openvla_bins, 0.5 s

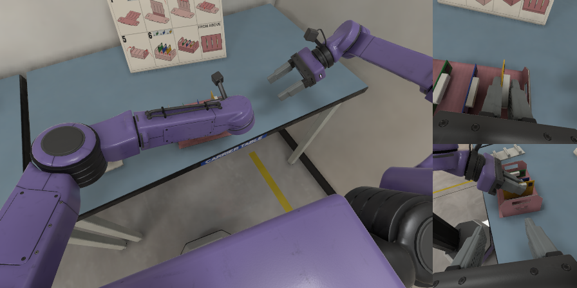R 183 -172 623, -78 49 38, -29 -83 48, 64. L 2 -137 684, -22 -33 92, 96 -23 15, 16. Base. Head -20 60. Camera 614, 0 -50 -87

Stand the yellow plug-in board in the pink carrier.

128 128 128 128 128 128 174 128 136 142 128 128 128 1 128 128 128 128 128
